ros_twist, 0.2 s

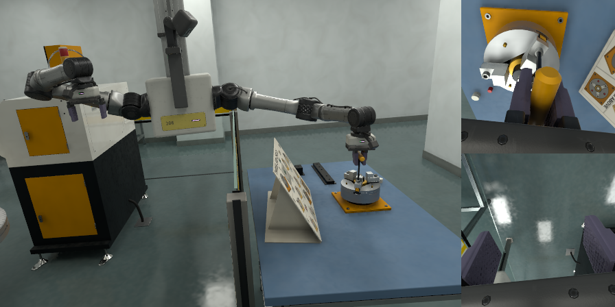R 364 -325 463, 0 0 -100, 0 -100 0, 94. L 481 667 203, 0 0 -100, -24 -97 0, 17. Base. Camera 1543 85 628, -95 8 -30, 11 99 -9

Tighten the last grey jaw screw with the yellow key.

right_twist: {linear: {x: 0.000, y: 0.000, z: 0.000}, angular: {x: 0.00, y: 0.00, z: 0.00}}
right_gripper: {position: 0.094}
left_twist: {linear: {x: 0.006, y: 0.002, z: -0.005}, angular: {x: 0.04, y: -0.01, z: -2.21}}
left_gripper: {position: 0.008}
cmd_vel: {linear: {x: 0.000, y: 0.000}, angular: {z: 0.00}}
